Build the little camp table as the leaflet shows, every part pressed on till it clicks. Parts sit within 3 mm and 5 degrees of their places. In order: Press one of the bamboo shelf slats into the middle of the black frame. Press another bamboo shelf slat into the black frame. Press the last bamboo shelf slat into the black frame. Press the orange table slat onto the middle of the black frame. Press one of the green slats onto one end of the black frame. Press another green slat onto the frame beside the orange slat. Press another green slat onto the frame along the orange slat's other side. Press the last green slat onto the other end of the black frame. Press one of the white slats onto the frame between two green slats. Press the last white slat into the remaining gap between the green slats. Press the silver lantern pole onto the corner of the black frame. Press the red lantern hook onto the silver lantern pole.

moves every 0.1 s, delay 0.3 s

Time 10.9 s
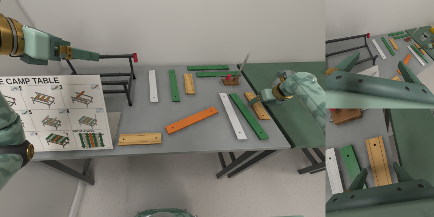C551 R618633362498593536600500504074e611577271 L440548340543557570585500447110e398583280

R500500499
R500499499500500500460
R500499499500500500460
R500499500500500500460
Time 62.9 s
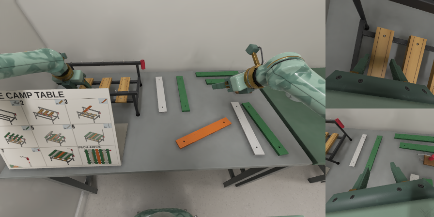C551 R553591354467572561588500548059e618568267 L397615374499594535600500503059e386537288

L533491497502505500500e503490502
L545490496501507499500e508487505
L551489496501508500500e511487506
L554489495502509500500e513489508
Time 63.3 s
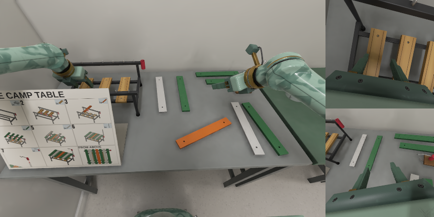C551 R553592354467572561588500548059e618568267 L403611374500593536600501500062e386534288

L555490494502510499500e514490508
L555490493502510499500e516490509
L555490493502511499500e517492509
L555491492503512499500e518495510
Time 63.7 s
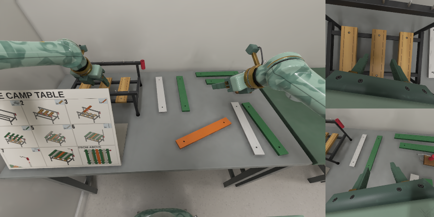C551 R553592354467572561588500548059e618568267 L426606372505592538599500487062e390528291

L556492490503512499500e519494509
L555493488503512499500e520495509
L555495487503513498500e520498509
L554497484503513498500e520498508
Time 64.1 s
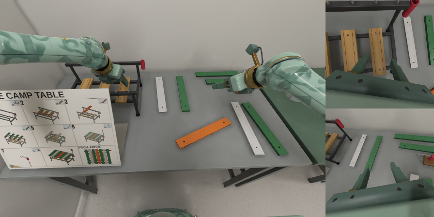C551 R553592354467572561588500548059e618568267 L450602368512591540595500470062e398525295

L553500482504513498500
L554501480504514497500
L552505477504514497500
L551506476505513497500
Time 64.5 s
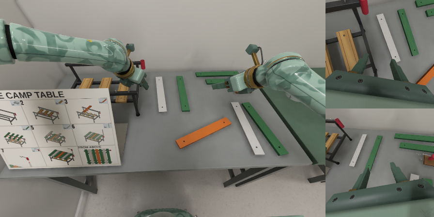C551 R553591354467572561588500548059e618568267 L475600362522588541588500452062e407523299

L550509475504513496500
L550510474504513496500
L549512473504513496500
L547513473504512495500
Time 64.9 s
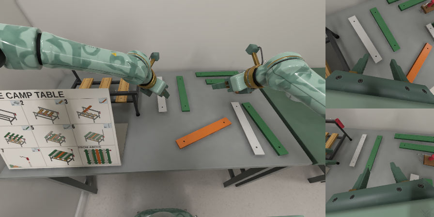C551 R553591354467572561588500548059e618568267 L498603352534584541576500435062e416526302

L547514473504512495500
L547515473503512495500
L545516473503511495500
L542516474503510496500
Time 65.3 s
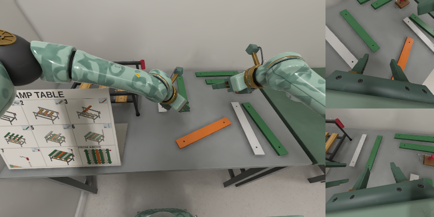C551 R553591354467572561588500548059e618568267 L519608340548579538562500422062e427533305

L536514478502509496500
L528512483502507497500
L518511489501504498500
L510509494501502499500
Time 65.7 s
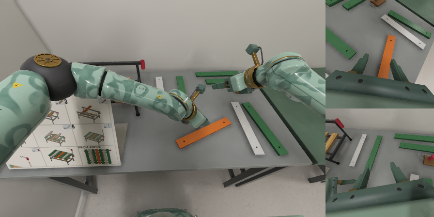C551 R553591354467572561588500548059e618568267 L539615328558574532548500413062e439544305

L504507497501501499500
L500505499
hold
hold
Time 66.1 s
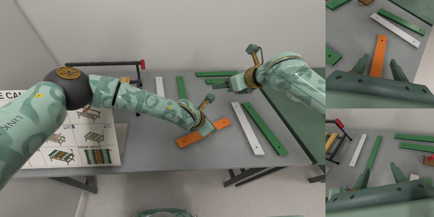C551 R553591354467572561588500548059e618568267 L546620324562572530543500410062e445550304

L500500500
hold
L500501499
L499507499
L498514499500501500500
L498518499
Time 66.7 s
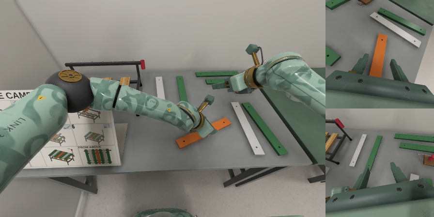C551 R553591354467572561588500548059e618568267 L546621324563572530543500410062e445552303

L498518499
L499516499
L500512499
L500509499
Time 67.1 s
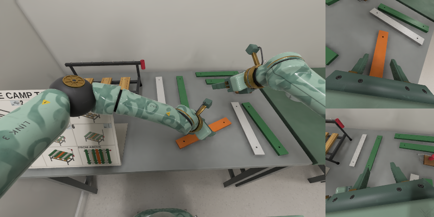C551 R553591354467572561588500548059e618568267 L545627323563572530542500409062e445555303

L500505500
L500502499
hold
L499500500
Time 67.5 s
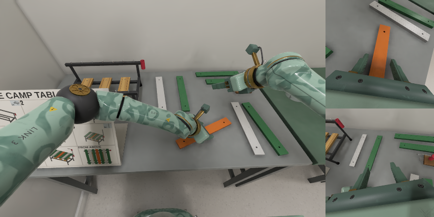C551 R553591354467572561588500548059e618568267 L545633323563572530543500409062e446560301

L499500500500500500460
L500499500500500500460
L500499500500500500460
L500499500500500500490
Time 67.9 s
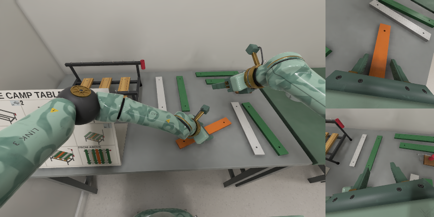C551 R553591354467572561588500548059e618568267 L545633323563572530543500409062e446561301

L500499499500500500490
L500499499500500500490
hold
hold
hold
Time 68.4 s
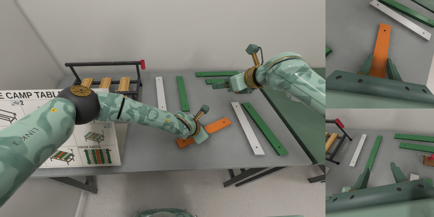C551 R553591354467572561588500548059e618568267 L545633323563572529543500409039e446560301

hold
L500492500
L499484500
L492482503500497500500
L484483508500494500500
L473480515500490500500
L464475520500485500500
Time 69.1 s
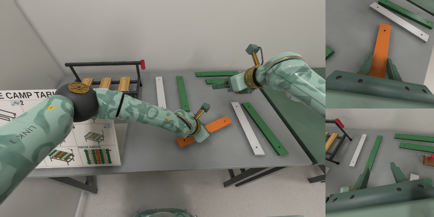C551 R553591354467572561588500548059e618568267 L545630323563572529543500410039e445558302

L460472522500483500500
L459470523500482500500
L458470524500482500500
L457470525500481500500
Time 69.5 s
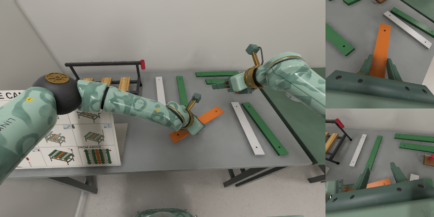C551 R553591354467572561588500548059e618568267 L532619331556572541559500419039e431551304

L457471524500481500500
L456471524500481500500
L456472524500482500500
L455472524500482501500
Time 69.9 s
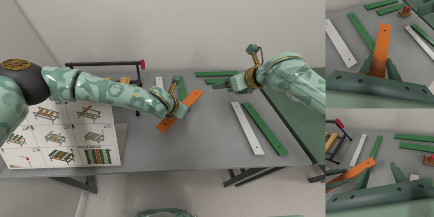C551 R553591354467572561588500548059e618568267 L513606342543572555579500439039e419543304

L453475522500482501500
L452477522500483500500
L451478522500485500500
L450480520500486500500
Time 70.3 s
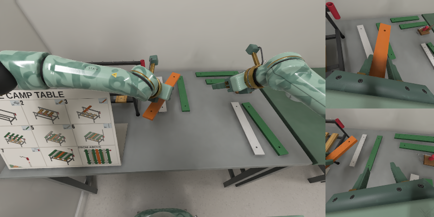C551 R553591354467572561588500548059e618568267 L496596351528572563591500459039e412536302

L450483519501487500500
L449486518500489501500
L448490517500490501500
L446493516500491500500
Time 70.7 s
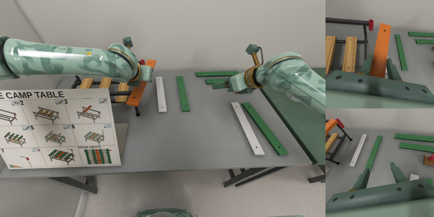C551 R553591354467572561588500548059e618568267 L474586361513572568598499482039e401530297

L446496514500493500500
L447498513500495500500
L451502511501497500500
L457504509501498500500
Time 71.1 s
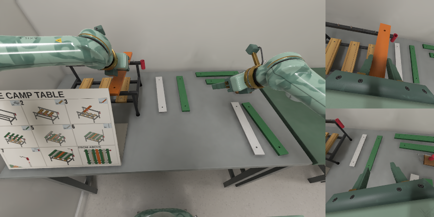C551 R553591354467572561588500548059e618568267 L451582369502572569600500497039e391529291

L466506506
L474506504
L486508502
L494509501
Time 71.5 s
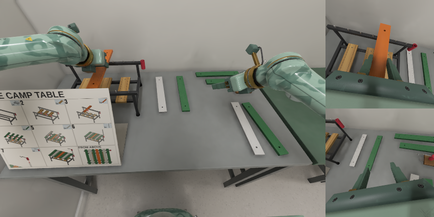C551 R553591354467572561588500548059e618568267 L430583374498572569600500503039e381531284

L499507500500500501500
L500505499
hold
hold
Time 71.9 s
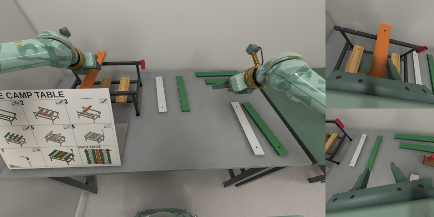C551 R553591354467572561588500548059e618568267 L422587376498572569600500503039e379534282

hold
L500502500
L500506500
L500507499
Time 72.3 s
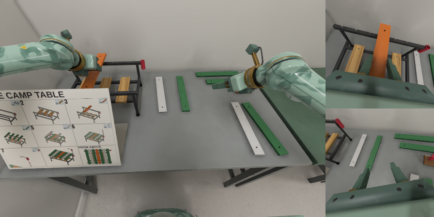C551 R553591354467572561588500548059e618568267 L422588376498572569600500503039e379534282

L499505499e501499501
L499505499
L500505500
L500507500
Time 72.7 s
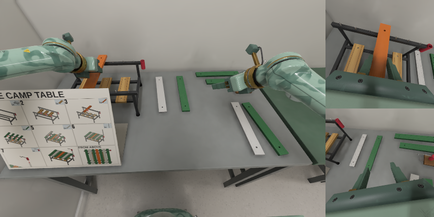C551 R553591354467572561588500548059e618568267 L422591376498572569600500503039e379535282

L500509499
L500510499
L500513499
L500518499
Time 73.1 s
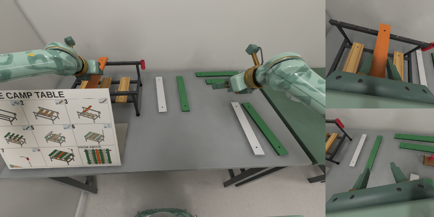C551 R553592354467572561588500548059e618568267 L422594376498572569600500503039e379536282

L500521499
hold
L499521499
hold
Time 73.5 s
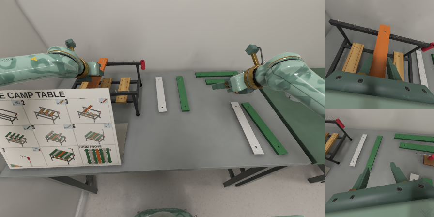C551 R553592354467571562588500548059e618568268 L422594377498570572600500503039e379538283

hold
L500512499
L500505499
L500501499
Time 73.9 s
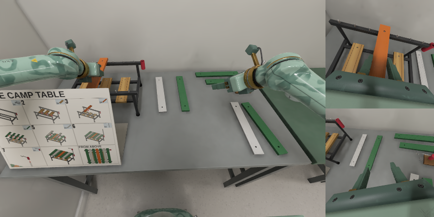C551 R553592354467571562588500548059e618568268 L422594377498569572600500503039e379538283

L500498499
L500497499
hold
L500497499499500500500
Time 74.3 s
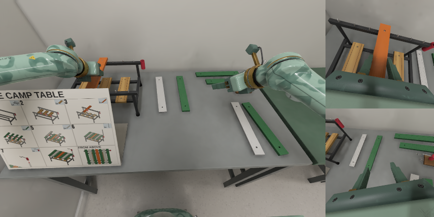C551 R553591354467572561588500548059e618568267 L422594376498571570600500503039e379537282

hold
hold
R495504505500502501505 L500498499
R489509512501504501500 L500500499500500500510
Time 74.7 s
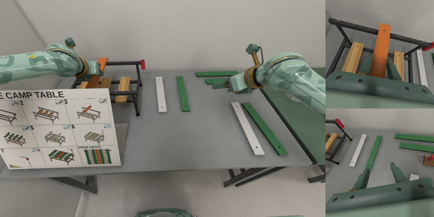C551 R553591354467572561588500548059e618568267 L422594376498572569600500503039e379537282

R484513521501506500500 L500500499500500500504
R479517529501508500500 L500499499
R476520534501511501500 L500497499
R475522536501512501500 L500492499
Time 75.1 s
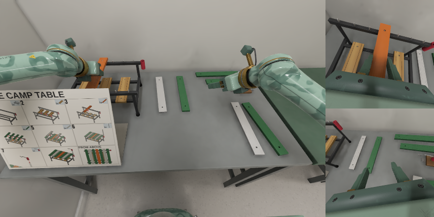C551 R550594358469571563590500544064e616571270 L422594376498572570600500503049e379537282

R475523535502513500500 L500488499
R474523533502513500500 L499486499
R473525530503513501500 L494482501502502500500
R474525527504513501500 L488479502503505500500
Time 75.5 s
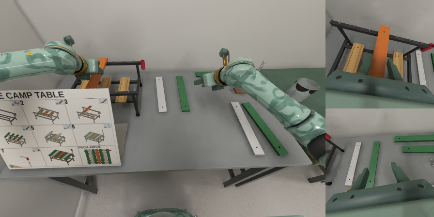C551 R540603373479570568596500530064e600579281 L422592376498572569600500503043e379536282

R477524521503511500500 L483481502504507500500
R482521516503508500500 L481485502505508500500
R488517510502505500500 L482491501505507500500
R494513505501503500500 L485495501503504500500
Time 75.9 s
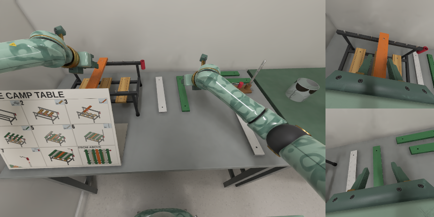C551 R528615386492567573599500511064e580585289 L418583377501570572600500498043e377533279

R498508502 L492497500502502499500
R500505500
R500502499 L500499499500500500500
L500500500
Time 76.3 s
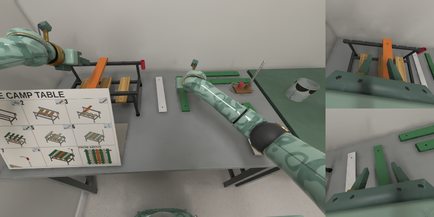C551 R524622390497566575600500504064e570586292 L411580378508566575599500490043e372534274

hold
hold
R500507499
R500515498
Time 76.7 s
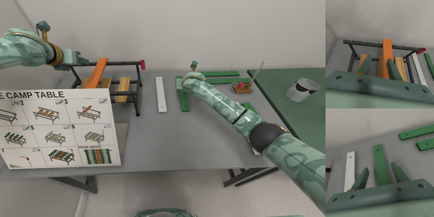C551 R523623390497566575600500504064e570587291 L411580378508565575599500489043e372534273

R500519498
R500518499
R500515499
R500512499
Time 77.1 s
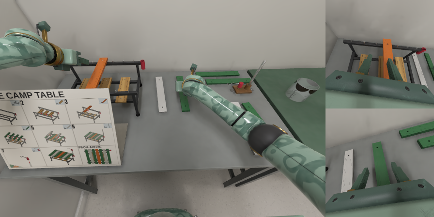C551 R523628390497566575600500504064e569588291 L411580378508565575599500489043e372534273

R500508499
R500505500
R500503500500500501500
hold
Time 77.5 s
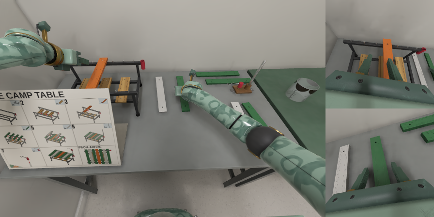C551 R523633390497566575600500504064e568589290 L411580378508565575599500489043e372534273

hold
R500499499500500500460
R500499499500500500460
R500499499500500500460
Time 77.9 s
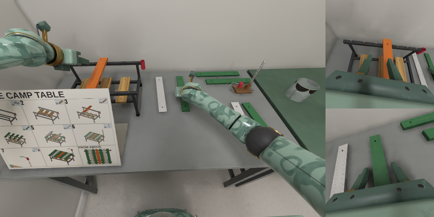C551 R523635390496566575600501504064e567589290 L411580378508565575599500489043e372534273

R501499500500500500490
R500499500500500500490
R500499500501500500490
hold
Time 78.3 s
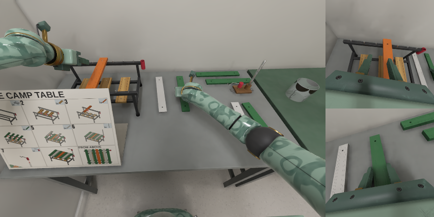C551 R523635389496566575600500504039e567589290 L411580378508565575599500489043e372534273

R500500499500500500500
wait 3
R500491499
R500483500500499500500
R496477500500495500500
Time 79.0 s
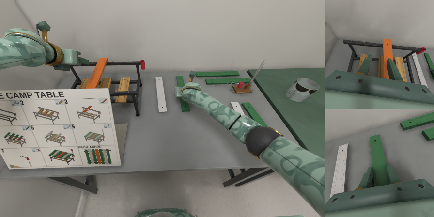C551 R523635390496566575600500504039e567589290 L411580378508565575599500489043e372534273

R492473500501490500500
R488464500501486500500
R485457500500483500500
R482451498500484500500e509481511
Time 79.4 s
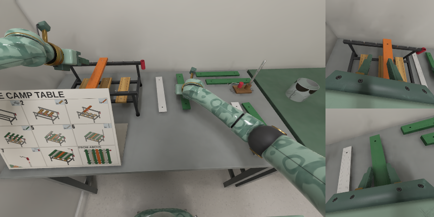C551 R523629390494566575600500508039e570588291 L411580378508565575599500489043e372534273

R479449496500487500500e503482512 L500499499
R476450495500492500500e495482513
R472453493
R465459491500501500500
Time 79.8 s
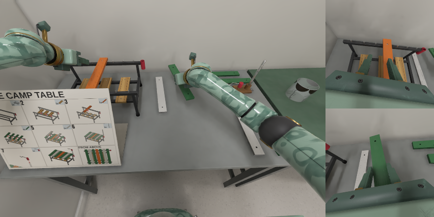C551 R516611389477565572595500530039e575581294 L411580378508565575599500489043e372534273

R460466490500505500500
R455474489500508500500
R452481489500510500500
R450488488500512500500
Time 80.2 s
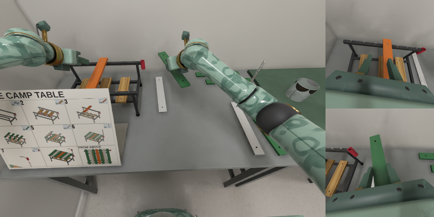C551 R504591387473565571593500536039e570573300 L411580378508565575599500489043e371534273

R450495488500512500500
R452499489500511500500
R456503490500510500500
R464505492500508501500
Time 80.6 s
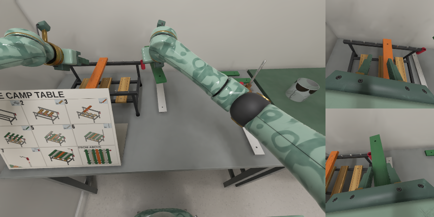C551 R483582382484566574598500521039e549568303 L411580378508565575599500489043e372534273

R473506494500506501500
R484508496500503500500
R493510498500501500500
R499509499
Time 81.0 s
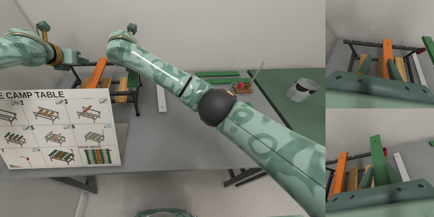C551 R464583378495566575600500506039e527562300 L411580378508565575599500489043e372534273

R501506500
hold
R500500499
hold
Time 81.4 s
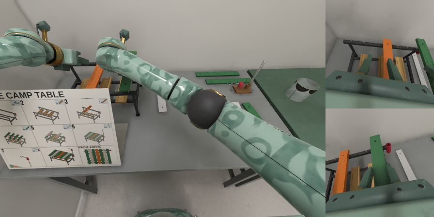C551 R459587377498566575600500503039e521561298 L411580378508565575599500489043e372534273

hold
R502502500500500499500
R502506500500499498500
R502507499
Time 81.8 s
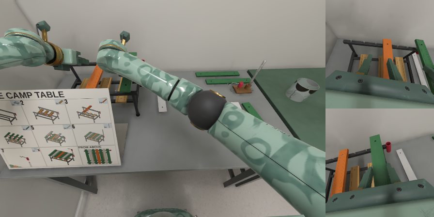C551 R459588377497566575600500503039e521561298 L411580378508565575599500489043e372534273

R501506499
R501505499
R500505499
R500507500
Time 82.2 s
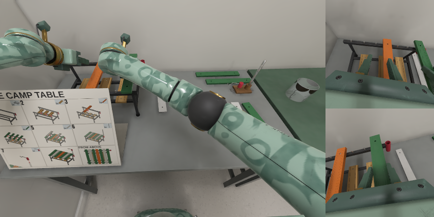C551 R460590377498566575600499504039e522563298 L411580378508565575599500489043e372534273

R500509499
R500510499
R500511499500500500500
R500516500
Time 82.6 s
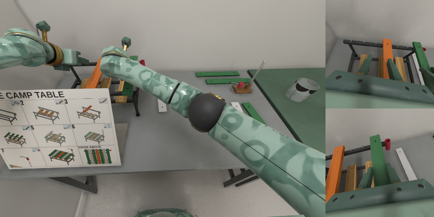C551 R460593377498566575600499504039e522563298 L411580378508565575599500489043e372534273

R500519500
R500520500
hold
hold
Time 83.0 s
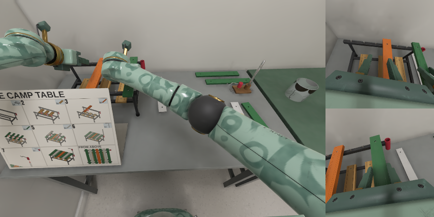C551 R459595378498563578600499504039e522565298 L411580378508565575599500489043e371534274

hold
R500510500
R500504500
R500500500
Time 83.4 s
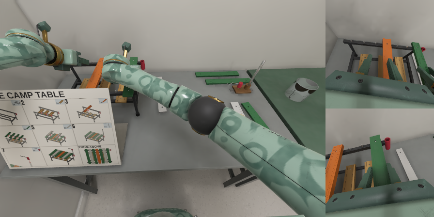C551 R459595378498563578600498504039e522565298 L411580378508565575599500489043e371534274

R500498500
R499497499
hold
R499497499
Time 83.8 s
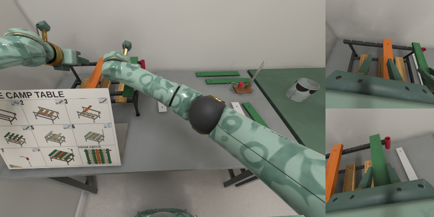C551 R460595377498565576600498504039e522565297 L411580378508565575599500489043e372534273

hold
hold
hold
L504492495502497500500
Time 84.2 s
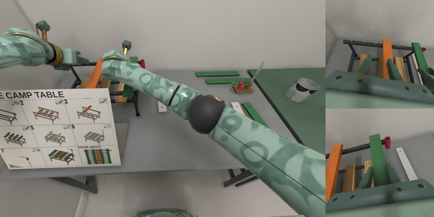C551 R460595377498565576600498504039e522565297 L411580378508565575599500489043e372534273

L509483489503494500500
L515473484505491500500
L520466480506490500500e500486498
L523459478507490500500
L525457477507491500500
